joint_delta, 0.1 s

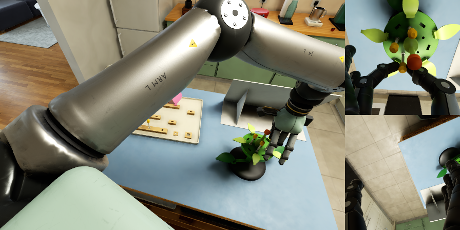R joints -11 146 20 103 -73 52 37, 464 -377 481, 0 0 -100, 0 100 0, 126, tips 0 -75 145, 23 74 147, 0 74 147, -23 74 147. L joints 111 -12 -127 63 -62 38 2, 590 -64 221, -3 1 -100, 96 26 -3, 8, tips 0 14 144, 23 -78 145, 0 -12 146, -23 -78 145. Torso joints 851. Base. Head 34 48. Camera 121 41 717, 56 37 -74, 55 -83 0

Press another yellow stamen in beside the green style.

L500500500500500500500492t500494498i500500500m500510496r500500500 B500500500 E500500
